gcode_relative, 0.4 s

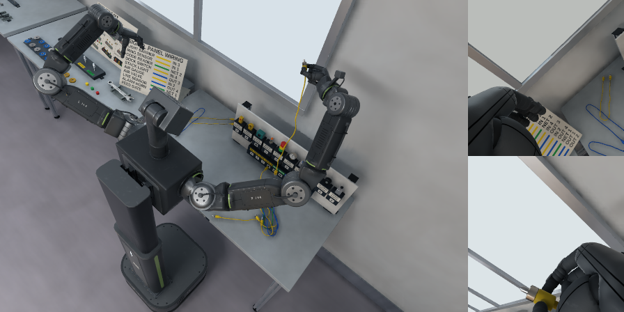R 473 -222 814, -13 99 -5, 98 12 -16, 4, tips 16 26 90, 15 47 93, 6 38 52, -8 36 47, -18 35 42. L 289 444 587, 0 0 -100, -100 0 0, 81, tips 13 10 103, 18 -89 104, 3 -90 105, -11 -90 102, -24 -88 86. Base. Camera -333 -537 1390, 52 32 -79, 65 -75 13

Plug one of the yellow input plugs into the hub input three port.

T1 G91 G1 X0.0 Y0.0 Z0.0 A0.0 B0.0 C0.0 S0.0
